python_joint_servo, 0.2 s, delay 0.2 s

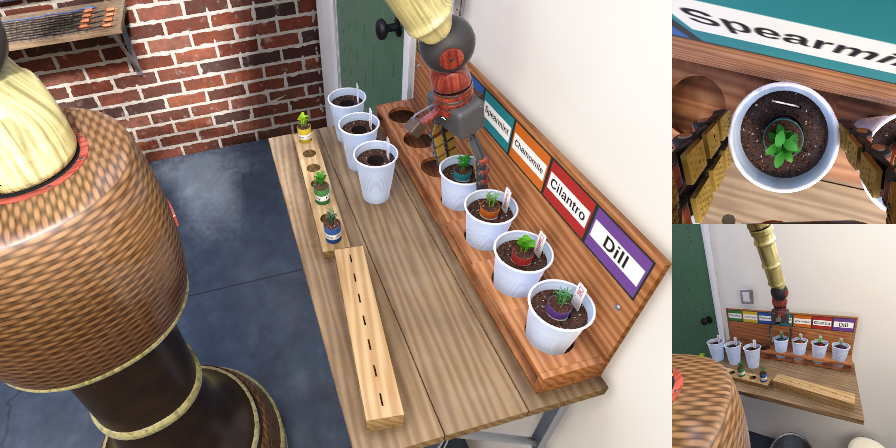R joints 18 40 31 74 12 21 -28, 719 -202 123, 26 0 -97, -2 -100 0, 90. Torso joints 419. Base. Camera 168 -741 722, 32 64 -70, 86 -50 -6
arm.servo_j([0.316, 0.696, 0.537, 1.289, 0.216, 0.371, -0.493])
arm.gripper.move(0.090)
torso.move(0.419)
base.move(0.000, 0.000, 0.000)

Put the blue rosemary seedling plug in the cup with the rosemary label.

arm.servo_j([0.316, 0.698, 0.536, 1.288, 0.214, 0.373, -0.491])
arm.gripper.move(0.103)
